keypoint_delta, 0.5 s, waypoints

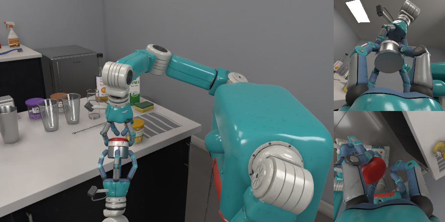R -134 434 799, -3 98 18, 68 -11 73, 48, tips 0 -49 123, 12 0 116, 0 12 116, -46 0 123. L -133 467 745, -1 -83 55, 8 -55 -83, 55, tips 0 33 123, 35 0 123, 0 -35 123, -34 0 123. Camera 647, 1 39 92, 100 -3 0

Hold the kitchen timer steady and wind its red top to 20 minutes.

R483499501544503517535496479t501527495i500500500m500500500r534490490 L501501500500508513503492488t500473487i460498478m501540479r538498479
